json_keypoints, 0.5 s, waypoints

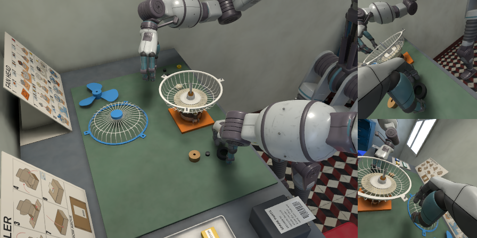R 657 -270 158, 10 18 -98, 55 81 20, 28, tips 21 34 153, 33 82 154, 9 83 154. L 529 103 34, 0 0 -100, 16 99 0, 67, tips 21 -14 153, 33 -102 154, 9 -102 154. Base. Camera 943 701 844, -28 -68 -68, -92 40 -2
{"right": {"points": [645.1, -291.2, 275.2, 643.9, -289.5, 152.9, 670.1, -250.8, 162.5], "thumb": [21.4, 34.2, 152.6], "index": [33.4, 82.0, 154.2], "middle": [9.0, 82.6, 154.3]}, "left": {"points": [529.3, 103.6, 153.7, 535.7, 146.5, 33.6, 521.6, 60.3, 33.8], "thumb": [21.2, -14.2, 153.4], "index": [33.4, -101.8, 154.3], "middle": [9.4, -102.0, 154.1]}, "base": [0.0, 0.0, 0.000]}

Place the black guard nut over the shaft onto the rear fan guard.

{"right": {"points": [644.4, -291.6, 277.3, 643.5, -290.2, 154.9, 669.7, -250.8, 164.7], "thumb": [21.6, 34.7, 152.7], "index": [33.5, 81.9, 154.2], "middle": [8.7, 82.9, 154.1]}, "left": {"points": [528.9, 103.6, 149.1, 535.2, 143.4, 29.1, 523.0, 63.4, 29.2], "thumb": [21.2, -20.2, 153.3], "index": [33.4, -98.3, 154.3], "middle": [9.4, -99.0, 154.1]}, "base": [0.0, 0.1, 0.000]}
